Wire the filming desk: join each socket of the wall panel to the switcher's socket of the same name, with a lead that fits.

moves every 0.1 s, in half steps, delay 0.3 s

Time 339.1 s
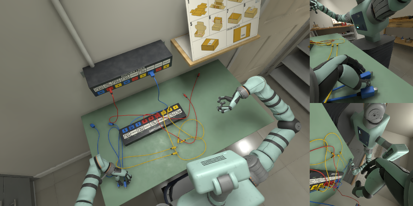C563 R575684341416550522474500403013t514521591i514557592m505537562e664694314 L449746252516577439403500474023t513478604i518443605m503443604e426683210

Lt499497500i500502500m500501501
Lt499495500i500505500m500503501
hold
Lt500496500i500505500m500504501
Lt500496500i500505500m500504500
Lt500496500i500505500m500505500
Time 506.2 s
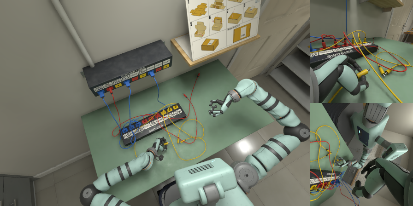C563 R563684336416550522475500403013t514521590i515557592m505537562e653676299 L507740305576564510517496401002t515472590i515453591m505462552e417701235

R500498497 L479402537469458456500t502488494i503511493e503462503
L485400542469458456500t502486493i503512492
R493496499 L490402546469458456500t502485492i503514491
R479492500 L492402550469458456500t503483491i504515490
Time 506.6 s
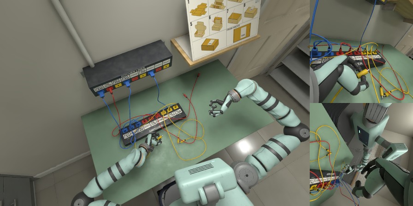C563 R563684336416550522475500403013t514521590i515557592m505537562e653675299 L500719312587544522537469412002t515472589i516453591m505462552e416691232

R455488504 L493404555469458456500
R427482506 L495408559471458457500t503483491i504517489
R406478510e439486561 L494412560471458457500
R390476512e426482563 L493416565469456456500
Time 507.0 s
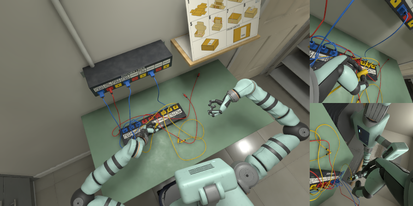C563 R559683337416550522475500403013t514521590i515557592m505537562e651675303 L497697324588521542545436438001t515471589i516453591m505462552e420686240

R385474513e413480563 L490424568471456457500
R383472512 L485432571472458458500
R389474511 L480444574476464464500
R397476510 L474458577482472472500
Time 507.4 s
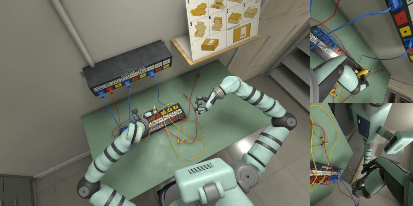C563 R538679339416551521475500403013t514521590i515557592m505537562e635671316 L495678339575507566534411471000t515470589i516453591m505462552e429678252

R418480507 L471474572489480483500
R445486503 L470488564495490493500
R470490501 L474494549500496497500
L484498531
